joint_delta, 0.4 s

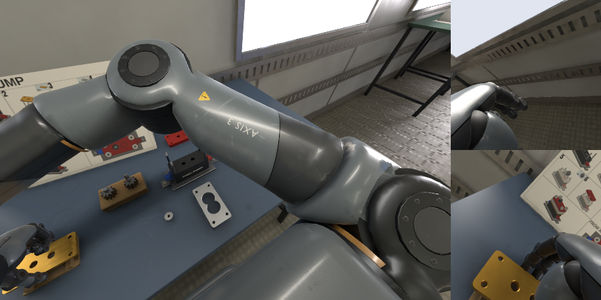R joints 114 0 -86 79 -106 81 -76, 378 261 860, 0 -1 -100, 100 3 0, 53, tips 16 13 124, 27 82 125, 6 82 124, -13 41 59. L joints -35 60 65 134 61 -101 45, 313 567 1011, 0 1 -100, -70 -71 -1, 96, tips 17 13 122, 29 -106 123, 6 -107 125, -18 -107 121. Torso joints 531. Base. Camera 118 -40 1284, 57 -35 -74, -52 -85 0

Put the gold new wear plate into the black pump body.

R510644517641522516494486t501520497i499490499m500490498r500501498 L500500500501500499501500 B500500500
